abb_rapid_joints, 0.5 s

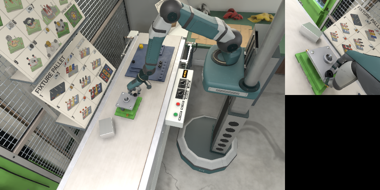R joints -18 50 115 -22 0, 552 179 98, 0 0 -100, 95 32 0, 11, tips 17 29 124, 16 64 125, 7 45 63. Torso joints 866. Base. Camera 159 843 1077, 28 -54 -79, -94 -31 -12
MoveAbsJ [-18.3,50.0,115.4,-22.5,-0.1], vmax, fine, tool0;
g_MoveTo 10.6;
Set_thumb [17.1,28.8,124.2];
Set_index [15.9,64.0,125.2];
Set_middle [6.5,44.7,62.7];
Set_torso [866.3];
Set_base [0.0,0.0,0.0];

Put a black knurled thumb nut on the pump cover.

MoveAbsJ [-18.4,50.3,115.3,-22.7,0.0], vmax, fine, tool0;
g_MoveTo 14.3;
Set_thumb [16.6,25.4,124.6];
Set_index [15.6,67.6,125.4];
Set_middle [6.5,44.8,62.7];
Set_base [0.1,0.0,0.0];
